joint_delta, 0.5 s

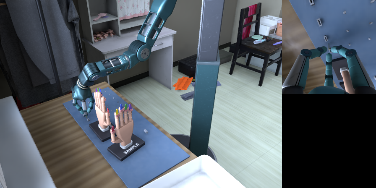R joints -48 30 62 -33 -67 -123, 462 338 52, 0 0 -100, -100 5 0, 14, tips 0 -15 153, 14 8 152, -13 7 152. Torso joints 755. Base. Camera -41 1267 783, 19 -82 -53, -98 -20 -4

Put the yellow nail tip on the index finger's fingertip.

R500503469496524518501t500500500i501500500m500500499 B500500500
